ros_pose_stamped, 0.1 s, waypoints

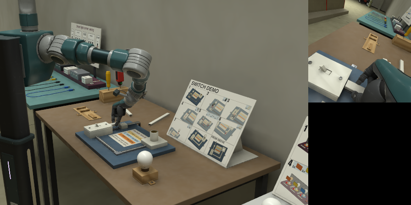R 316 -242 39, -24 16 -96, 48 88 3, 7, tips 16 30 124, 16 59 126, 6 45 62, -10 43 56, -22 42 51. Base. Camera -1096 -1207 688, 84 44 -31, 46 -89 -1
pose: {position: {x: 0.3159, y: -0.2418, z: 0.0390}, orientation: {x: -0.240, y: -0.960, z: -0.050, w: 0.137}}
gripper: {position: 0.0071}
thumb: {thumb_x: 0.0160, thumb_y: 0.0296, thumb_z: 0.1245}
index: {index_x: 0.0158, index_y: 0.0586, index_z: 0.1257}
middle: {middle_x: 0.0065, middle_y: 0.0448, middle_z: 0.0625}
ring: {ring_x: -0.0100, ring_y: 0.0427, ring_z: 0.0558}
little: {little_x: -0.0219, little_y: 0.0423, little_z: 0.0509}
base: {forward: 0.0000, left: 0.0000, turn_left: 0.000}

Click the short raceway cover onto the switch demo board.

pose: {position: {x: 0.3153, y: -0.2413, z: 0.0196}, orientation: {x: -0.238, y: -0.961, z: -0.047, w: 0.135}}
gripper: {position: 0.0000}
thumb: {thumb_x: 0.0164, thumb_y: 0.0402, thumb_z: 0.1216}
index: {index_x: 0.0166, index_y: 0.0486, index_z: 0.1229}
middle: {middle_x: 0.0064, middle_y: 0.0448, middle_z: 0.0634}
ring: {ring_x: -0.0100, ring_y: 0.0425, ring_z: 0.0558}
little: {little_x: -0.0215, little_y: 0.0423, little_z: 0.0510}
base: {forward: -0.0001, left: -0.0004, turn_left: 0.000}
